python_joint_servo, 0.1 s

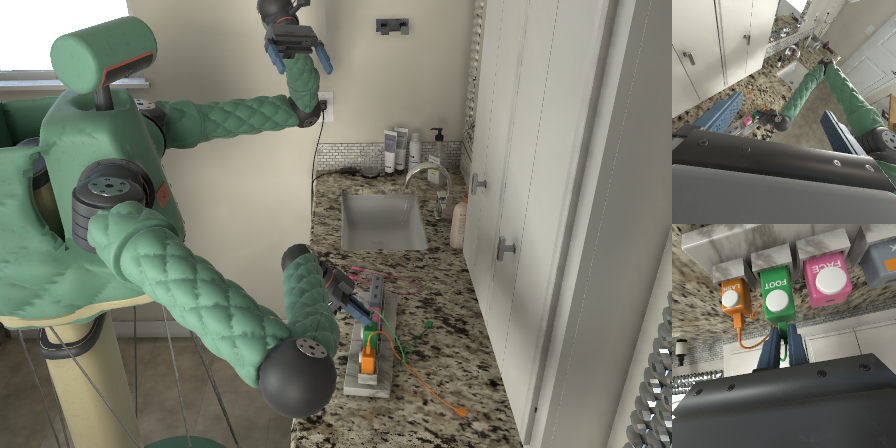R joints 78 55 -107 140 -160 93 -72, 600 -228 152, 69 -22 -69, 28 96 -2, 12. L joints 77 32 -28 133 -86 82 35, 508 14 688, 23 -84 -49, -92 -36 17, 110. Torso joints 825. Base. Camera 372 -1354 1074, 12 86 -50, 99 -15 -2
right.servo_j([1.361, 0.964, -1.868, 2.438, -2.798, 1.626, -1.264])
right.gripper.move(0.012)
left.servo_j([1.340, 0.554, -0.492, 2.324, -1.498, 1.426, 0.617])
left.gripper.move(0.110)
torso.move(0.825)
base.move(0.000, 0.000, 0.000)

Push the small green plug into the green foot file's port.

right.servo_j([1.354, 0.963, -1.871, 2.425, -2.791, 1.611, -1.265])
right.gripper.move(0.000)
left.servo_j([1.340, 0.553, -0.493, 2.321, -1.497, 1.427, 0.615])
